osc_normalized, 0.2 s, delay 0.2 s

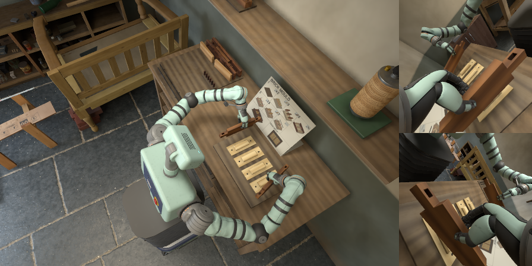R 531 -223 170, 15 2 -99, -24 97 -1, 14, tips 14 24 104, 20 50 106, 4 51 105. L 561 130 210, 0 0 -100, 5 100 0, 16, tips 13 -24 104, 18 -52 105, 4 -52 106. Base. Camera 2 -398 1388, 23 44 -87, 88 -47 0

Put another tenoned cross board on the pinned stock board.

[0.006, -0.012, -0.107, 0.047, -0.048, -0.111, 1.00, 0.000, 0.000, 0.000, 0.000, 0.000, 0.000, 0.000, 0.000, 0.000, 0.008, -0.010, -0.164, -0.010, -0.007, 0.000, 0.98, 0.000, 0.000, 0.000, 0.000, 0.000, 0.000, -0.001, -0.002, -0.007, 0.000, 0.000, 0.000]
